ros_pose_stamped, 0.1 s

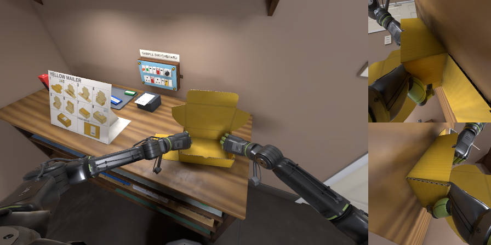R 567 -118 31, 76 -7 -64, 6 100 -4, 6, tips 11 42 122, 21 63 124, 4 64 124, -12 65 121, -27 67 109. L 556 110 38, 86 8 -50, -9 100 1, 0, tips 17 -37 105, 20 -50 108, 6 -45 62, -10 -43 56, -22 -42 51. Base. Head 12 43. Camera 98 15 588, 71 15 -69, 20 -98 0
right_pose: {position: {x: 0.5668, y: -0.1178, z: 0.0312}, orientation: {x: 0.021, y: 0.906, z: -0.031, w: 0.423}}
right_gripper: {position: 0.0057}
right_thumb: {thumb_x: 0.0109, thumb_y: 0.0424, thumb_z: 0.1224}
right_index: {index_x: 0.0209, index_y: 0.0626, index_z: 0.1237}
right_middle: {middle_x: 0.0038, middle_y: 0.0637, middle_z: 0.1241}
right_ring: {ring_x: -0.0120, ring_y: 0.0645, ring_z: 0.1207}
right_little: {little_x: -0.0273, little_y: 0.0668, little_z: 0.1091}
left_pose: {position: {x: 0.5564, y: 0.1099, z: 0.0376}, orientation: {x: -0.036, y: 0.865, z: 0.025, w: 0.500}}
left_gripper: {position: 0.0000}
left_thumb: {thumb_x: 0.0166, thumb_y: -0.0366, thumb_z: 0.1053}
left_index: {index_x: 0.0199, index_y: -0.0504, index_z: 0.1079}
left_middle: {middle_x: 0.0065, middle_y: -0.0453, middle_z: 0.0623}
left_ring: {ring_x: -0.0102, ring_y: -0.0428, ring_z: 0.0561}
left_little: {little_x: -0.0218, little_y: -0.0417, little_z: 0.0510}
base: {forward: 0.0000, left: 0.0000, turn_left: 0.000}
head: {pan: 0.202, tilt: 0.759}

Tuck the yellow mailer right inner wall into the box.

right_pose: {position: {x: 0.5658, y: -0.1144, z: 0.0161}, orientation: {x: 0.017, y: 0.900, z: -0.031, w: 0.435}}
right_gripper: {position: 0.0000}
right_thumb: {thumb_x: 0.0167, thumb_y: 0.0585, thumb_z: 0.1159}
right_index: {index_x: 0.0209, index_y: 0.0612, index_z: 0.1234}
right_middle: {middle_x: 0.0040, middle_y: 0.0618, middle_z: 0.1230}
right_ring: {ring_x: -0.0119, ring_y: 0.0641, ring_z: 0.1205}
right_little: {little_x: -0.0273, little_y: 0.0666, little_z: 0.1091}
left_pose: {position: {x: 0.5571, y: 0.1110, z: 0.0314}, orientation: {x: -0.036, y: 0.861, z: 0.026, w: 0.507}}
left_thumb: {thumb_x: 0.0186, thumb_y: -0.0486, thumb_z: 0.0993}
left_index: {index_x: 0.0213, index_y: -0.0396, index_z: 0.1006}
left_middle: {middle_x: 0.0065, middle_y: -0.0451, middle_z: 0.0627}
left_ring: {ring_x: -0.0105, ring_y: -0.0423, ring_z: 0.0556}
left_little: {little_x: -0.0211, little_y: -0.0409, little_z: 0.0516}
base: {forward: 0.0000, left: 0.0002, turn_left: 0.000}
